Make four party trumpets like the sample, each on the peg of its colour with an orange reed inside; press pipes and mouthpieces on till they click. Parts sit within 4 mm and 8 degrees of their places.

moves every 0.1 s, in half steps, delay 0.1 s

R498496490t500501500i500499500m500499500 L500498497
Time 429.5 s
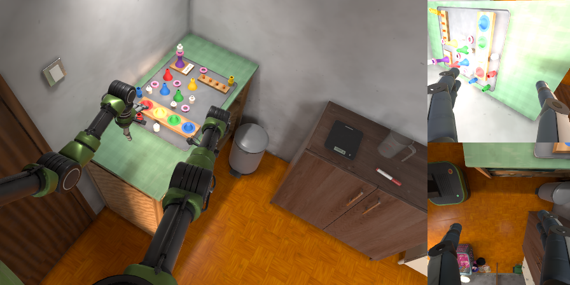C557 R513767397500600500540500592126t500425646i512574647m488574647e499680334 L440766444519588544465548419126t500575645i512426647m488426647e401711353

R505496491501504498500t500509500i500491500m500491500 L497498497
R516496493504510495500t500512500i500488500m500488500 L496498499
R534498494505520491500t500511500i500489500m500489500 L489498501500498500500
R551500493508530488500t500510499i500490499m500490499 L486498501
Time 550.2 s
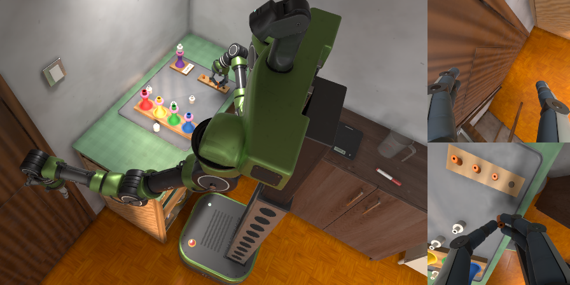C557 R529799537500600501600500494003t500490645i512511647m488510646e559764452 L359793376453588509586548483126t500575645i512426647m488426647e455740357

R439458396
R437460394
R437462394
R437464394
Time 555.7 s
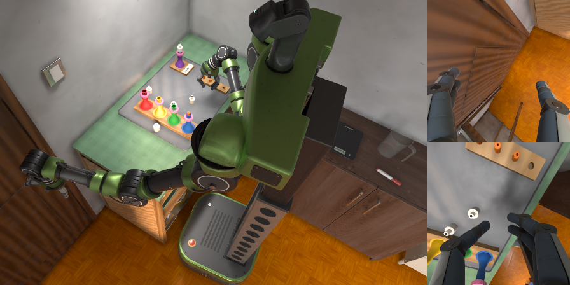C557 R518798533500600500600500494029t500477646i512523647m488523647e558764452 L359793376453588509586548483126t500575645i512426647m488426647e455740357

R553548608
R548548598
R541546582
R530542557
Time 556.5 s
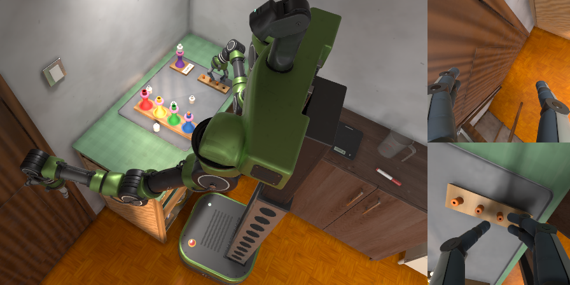C557 R531813560500600500600500494029t500477646i512523647m488523647e557760473 L359793376453588509586548483126t500575645i512426647m488426647e455740357

R501498498500500500500
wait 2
R501512496t500505500i500495500m500495500
R501526496
R501530496t500505500i500495500m500495500
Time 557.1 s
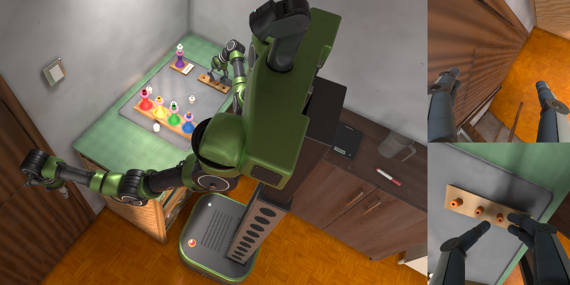C557 R531813560500600500600500494028t500477646i512522647m488522647e557760473 L359793376453588509586548483126t500575645i512426647m488426647e455740357

R500522497t500505500i500495500m500495500
R501512498t500505500i500495500m500495500
Rt500505500i500495500m500495500
R501500498t500505500i500495500m500495500
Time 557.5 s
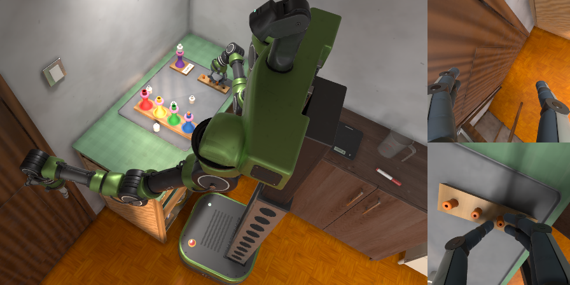C557 R531818560501600500600499494015t500484646i512516647m488516647e557760473 L359793376453588509586548483126t500575645i512426647m488426647e455740357

Rt500505500i500495500m500495500
R501496498t500505500i500495500m500495500
R501492498t500501500i500494500m500495500
R501476498t500503498i500498499m500498499
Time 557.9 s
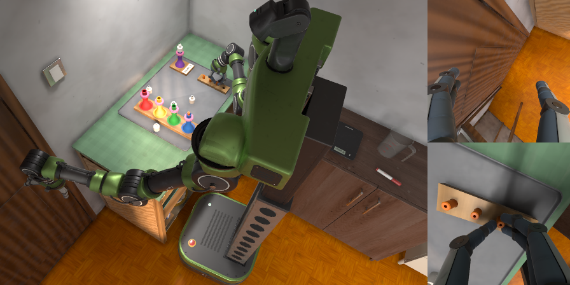C557 R531818560500600500600500494005t500489646i512511647m488511647e557760473 L359793376453588509586548483126t500575645i512426647m488426647e455740357

R498460496t500505497i500497498m500497498
R487442481i500498498m500499498
R473432464t500504499m500499499
R455428441
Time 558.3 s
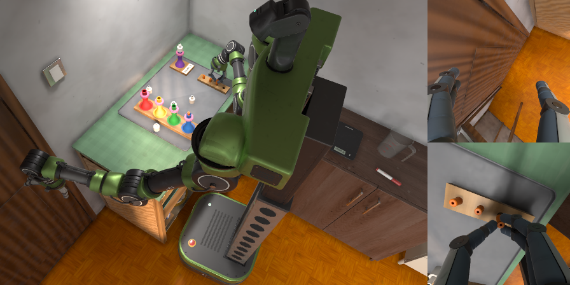C557 R530813559500600500600500494004t500490645i512511647m488510646e557760472 L359793376453588509586548483126t500575645i512426647m488426647e455740357

R441432424t500503499
R433438412499500502500
R429444408t500504498i500496498m500497499
R427448407
